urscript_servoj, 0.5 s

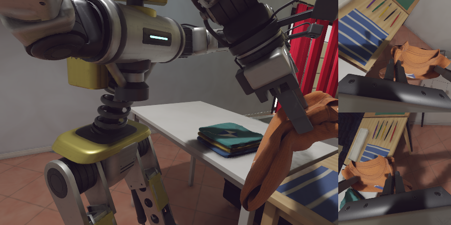R joints 121 42 -112 131 -110 58 -86, 424 -76 1042, 55 27 -79, 14 -96 -23, 6. L joints 99 43 -88 131 -114 78 88, 424 82 1042, 56 -21 -80, -10 -98 18, 6. Torso joints 405. Base. Camera 404 -441 1130, -47 84 -28, 86 51 6
servoj([2.1076, 0.7389, -1.9468, 2.2948, -1.9215, 1.0175, -1.5049]) # right
rq_move(241) # right
servoj([1.7298, 0.7573, -1.5349, 2.2876, -1.9882, 1.3671, 1.5400]) # left
rq_move(241) # left
set_torso([0.405])
set_base([0.000, 0.000, 0.0000])

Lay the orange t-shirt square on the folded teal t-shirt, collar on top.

servoj([2.1077, 0.7365, -1.9454, 2.2940, -1.9208, 1.0192, -1.5034]) # right
rq_move(239) # right
servoj([1.7292, 0.7617, -1.5346, 2.2911, -1.9882, 1.3675, 1.5394]) # left
rq_move(240) # left
set_base([0.000, 0.000, 0.2731])
